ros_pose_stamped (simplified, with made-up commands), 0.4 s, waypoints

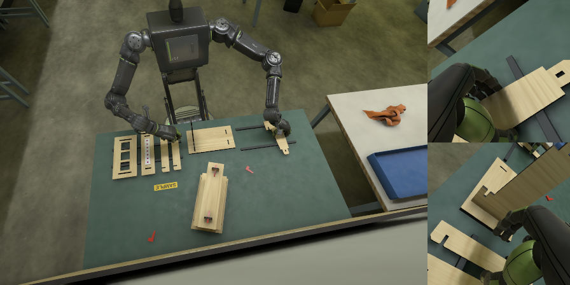R 451 -166 96, 0 -1 -100, 11 99 -1, 54, tips 15 12 124, 24 81 125, 6 82 125, -10 40 67, -22 39 60. L 560 457 21, 11 -2 -99, -11 -99 1, 59, tips 16 -11 125, 21 -84 126, 4 -85 126, -13 -85 122, -28 -83 109. Base. Camera 987 -120 1050, -42 16 -89, 28 96 4
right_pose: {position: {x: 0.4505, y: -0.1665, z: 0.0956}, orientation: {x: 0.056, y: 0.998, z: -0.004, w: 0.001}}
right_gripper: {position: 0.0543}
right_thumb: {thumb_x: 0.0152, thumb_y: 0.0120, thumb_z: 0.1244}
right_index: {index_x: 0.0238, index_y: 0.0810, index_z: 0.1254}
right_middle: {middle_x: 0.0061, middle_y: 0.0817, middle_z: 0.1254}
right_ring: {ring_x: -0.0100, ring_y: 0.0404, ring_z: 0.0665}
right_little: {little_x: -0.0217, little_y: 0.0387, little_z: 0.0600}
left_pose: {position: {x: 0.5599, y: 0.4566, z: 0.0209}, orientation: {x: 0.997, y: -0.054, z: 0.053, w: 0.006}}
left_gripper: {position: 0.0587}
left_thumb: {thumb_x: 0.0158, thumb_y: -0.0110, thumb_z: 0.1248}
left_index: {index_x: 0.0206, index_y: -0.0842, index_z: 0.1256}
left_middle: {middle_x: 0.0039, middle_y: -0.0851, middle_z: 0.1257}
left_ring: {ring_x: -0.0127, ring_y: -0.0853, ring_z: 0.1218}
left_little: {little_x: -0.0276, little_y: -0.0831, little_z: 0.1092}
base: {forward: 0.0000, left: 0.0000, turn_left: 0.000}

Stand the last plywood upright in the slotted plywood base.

right_pose: {position: {x: 0.4505, y: -0.1662, z: 0.0957}, orientation: {x: 0.056, y: 0.998, z: -0.004, w: 0.001}}
right_gripper: {position: 0.0545}
right_thumb: {thumb_x: 0.0153, thumb_y: 0.0119, thumb_z: 0.1244}
right_index: {index_x: 0.0238, index_y: 0.0810, index_z: 0.1250}
right_middle: {middle_x: 0.0061, middle_y: 0.0818, middle_z: 0.1254}
right_ring: {ring_x: -0.0101, ring_y: 0.0408, ring_z: 0.0661}
right_little: {little_x: -0.0215, little_y: 0.0387, little_z: 0.0601}
left_pose: {position: {x: 0.5598, y: 0.4565, z: 0.0251}, orientation: {x: 0.997, y: -0.054, z: 0.053, w: 0.006}}
left_gripper: {position: 0.0437}
left_thumb: {thumb_x: 0.0156, thumb_y: -0.0212, thumb_z: 0.1236}
left_index: {index_x: 0.0206, index_y: -0.0772, index_z: 0.1256}
left_middle: {middle_x: 0.0039, middle_y: -0.0800, middle_z: 0.1246}
left_ring: {ring_x: -0.0126, ring_y: -0.0831, ring_z: 0.1220}
left_little: {little_x: -0.0276, little_y: -0.0807, little_z: 0.1092}
base: {forward: 0.0001, left: -0.0001, turn_left: 0.000}
